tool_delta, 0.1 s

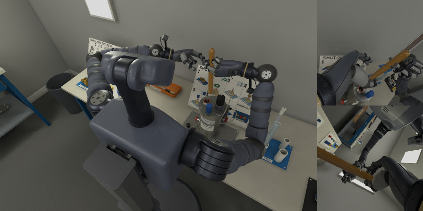R 174 510 683, -43 2 90, -90 0 -43, 18, tips 15 26 124, 24 58 125, 6 60 125, -10 43 56, -22 42 51. L 128 564 739, 62 35 -70, -75 0 -66, 56, tips 15 -11 124, 24 -82 125, 6 -82 125, -10 -40 66, -22 -39 59. Base. Camera 1034, -9 75 66, 99 12 0

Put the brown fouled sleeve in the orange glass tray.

R500500500500500500485t506538484i495474486m499487494r500499500l500500500 L504500512500500500492t500494500i500503500m500503500r500500499l500500500 B500500500
